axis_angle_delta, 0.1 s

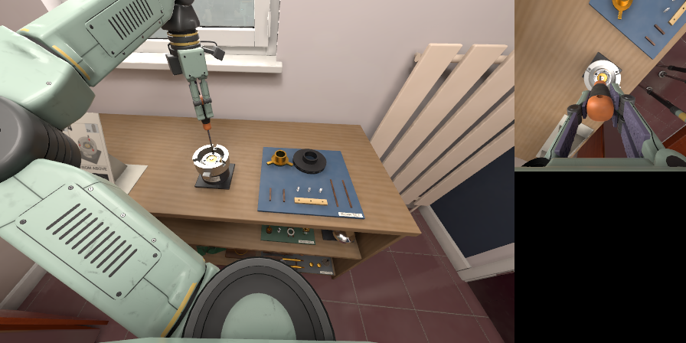R 690 164 278, 0 0 -100, -85 -52 0, 31. Base. Camera 235 1 521, 67 1 -74, 1 -100 0

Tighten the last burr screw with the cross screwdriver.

position: 0.8 0.3 0.0; rotation: 0.00 -0.02 1.00 28.0; gripper: 2.1
base: 0.0 0.0 0.0
